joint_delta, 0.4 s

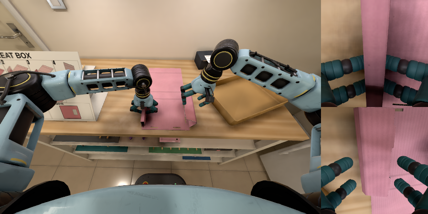R joints 82 51 -75 113 93 -89 -27, 435 -140 93, 1 19 -98, 2 98 19, 58, tips 19 -36 120, 19 38 123, -19 38 122, -19 -35 120. L joints 87 30 -97 102 -96 85 -18, 440 80 4, 1 6 -100, -2 -100 -6, 10, tips 19 14 106, 19 -12 106, -19 -12 105, -19 14 107. Torso joints 654. Base. Head 0 54. Camera 126 0 484, 58 0 -81, 0 -100 0

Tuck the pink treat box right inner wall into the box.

R467552508509508541452484t500505496i500491495m500491496r500508496 L498501499500498497499490t500491493i500513492m500511493r500486489 B500500500
